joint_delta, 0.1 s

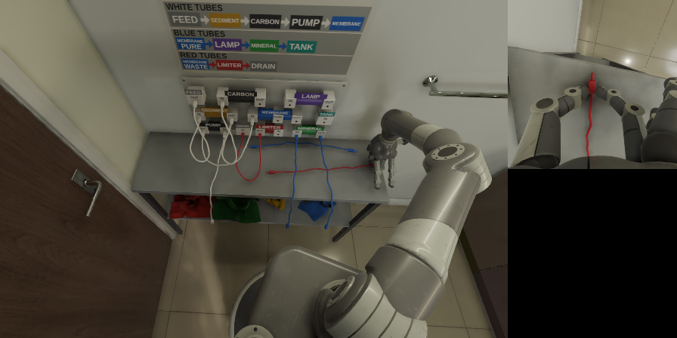R joints 24 87 39 53 139 -64 8, 755 -109 804, 1 -10 -99, -88 -47 4, 10, tips 0 -19 175, 30 121 160, 0 14 177, -30 121 160. Torso joints 917. Base. Head 22 60. Camera 1 181 1769, 47 19 -86, 37 -93 0

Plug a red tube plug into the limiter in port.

R449494453495475475565490t500506498i500492506m500489496r500492506 B500500500
